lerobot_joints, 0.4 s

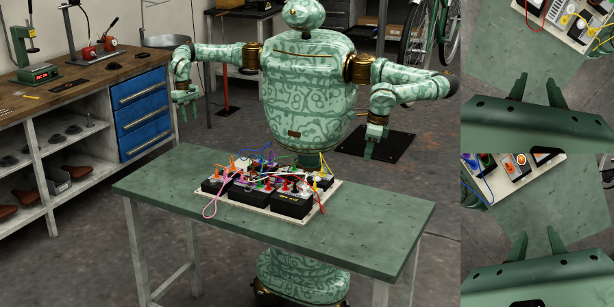R joints 95 84 -87 121 -115 103 110, 368 -367 1088, 5 15 -99, 96 -26 1, 40. L joints 88 85 -80 118 130 -104 -8, 374 386 1089, 6 -16 -99, -96 -28 -1, 40. Torso joints 396. Base. Camera 1938 888 1877, -75 -51 -43, -54 84 -5
{"right_j1.pos": 94.6, "right_j2.pos": 83.7, "right_j3.pos": -86.8, "right_j4.pos": 120.9, "right_j5.pos": -115.4, "right_j6.pos": 103.1, "right_j7.pos": 110.2, "right_grip.pos": 36, "left_j1.pos": 88.1, "left_j2.pos": 84.9, "left_j3.pos": -79.7, "left_j4.pos": 117.8, "left_j5.pos": 129.7, "left_j6.pos": -104.1, "left_j7.pos": -8.0, "left_grip.pos": 36, "t1.pos": 396.1, "forward.pos": 0.0, "left.pos": 0.0, "turn_left.pos": 0.0}

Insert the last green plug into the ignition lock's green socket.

{"done": true}
